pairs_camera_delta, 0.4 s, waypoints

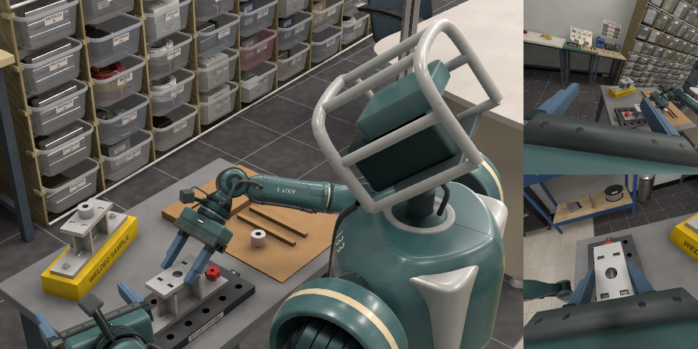R -167 193 1595, -51 84 -16, -76 -35 55, 56. L -251 187 1127, -51 -30 81, 85 -30 42, 110. Base. Camera 1124, 0 -84 -54

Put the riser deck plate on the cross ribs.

R: position x=+0 y=+3 z=+2 rotation rx=-0.1 ry=+0.0 rz=+0.0 grip=-10 | L: position x=+0 y=+0 z=+0 | base forward=+0 left=+0 turn_left=+0.0
